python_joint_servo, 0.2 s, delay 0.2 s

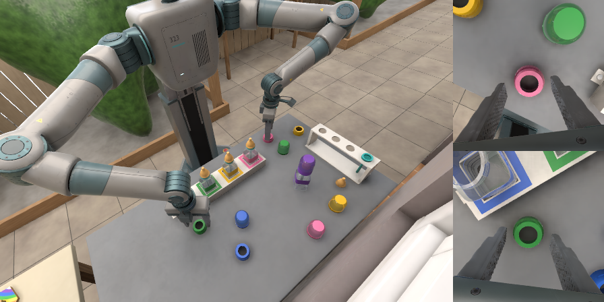R joints 87 54 -113 108 -100 66 -83, 545 -330 48, 0 0 -100, 65 76 0, 66. L joints 88 38 -122 134 64 -68 137, 395 175 49, 0 0 -100, 58 -81 0, 68. Torso joints 763. Base. Camera 865 -354 760, -55 33 -76, 61 79 -10
right.servo_j([1.516, 0.939, -1.977, 1.882, -1.753, 1.151, -1.450])
right.gripper.move(0.066)
left.servo_j([1.529, 0.668, -2.124, 2.340, 1.117, -1.193, 2.391])
left.gripper.move(0.068)
torso.move(0.763)
base.move(0.000, 0.000, 0.000)

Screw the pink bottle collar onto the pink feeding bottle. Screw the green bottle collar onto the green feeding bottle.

right.servo_j([1.460, 0.919, -1.985, 1.839, -1.788, 1.106, -1.452])
left.servo_j([1.463, 0.654, -2.138, 2.289, 1.054, -1.174, 2.388])
